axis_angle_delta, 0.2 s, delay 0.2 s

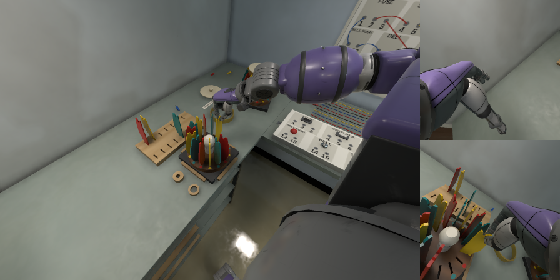R 427 -371 165, 11 1 -99, 99 11 11, 0, tips 15 40 123, 16 54 125, 7 45 63, -10 43 56. L 447 271 411, 0 0 -100, -100 0 0, 96, tips 15 12 123, 21 -106 124, 4 -106 125, -13 -107 122. Base. Head -41 49. Camera 113 -50 558, 49 -42 -76, -65 -76 0

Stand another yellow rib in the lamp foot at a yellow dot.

right position: 0.0 0.0 1.2; rotation: -0.06 0.97 -0.22 0.3; gripper: 0.0; thumb: 0.1 -0.4 0.0; index: 0.0 0.3 0.0; middle: 0.0 0.0 0.0; ring: 0.0 0.0 0.0
left position: 0.0 0.0 0.0
base: 0.0 0.0 0.0
